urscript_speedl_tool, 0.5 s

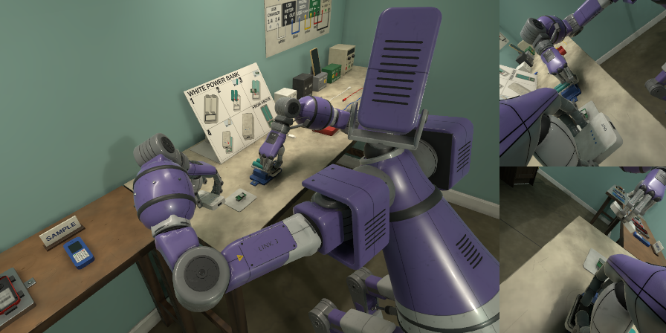R 45 601 832, 0 100 0, -65 0 -76, 2, tips 18 33 106, 18 57 108, 6 43 70, -10 41 62. L -150 523 615, 0 100 0, -65 0 -76, 41, tips 16 -18 124, 25 -74 125, 6 -74 125, -10 -43 56. Base. Camera 635, -4 57 82, 100 7 0

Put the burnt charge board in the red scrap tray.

speedl(in_tool([-0.004, -0.045, -0.084, 0.00, 0.00, 0.02]), a=5) # right
rq_move(255) # right
set_thumb([-0.001, 0.003, 0.001]) # right
set_index([0.000, 0.000, 0.000]) # right
set_middle([0.000, 0.000, -0.009]) # right
set_ring([0.000, 0.003, -0.009]) # right
speedl(in_tool([0.000, 0.000, 0.000, 0.00, 0.00, 0.00]), a=5) # left
rq_move(185) # left
set_thumb([0.000, 0.000, 0.000]) # left
set_index([0.000, 0.000, 0.000]) # left
set_middle([0.000, 0.000, 0.000]) # left
set_ring([0.000, 0.000, 0.000]) # left
set_base([0.000, 0.000, 0.000])
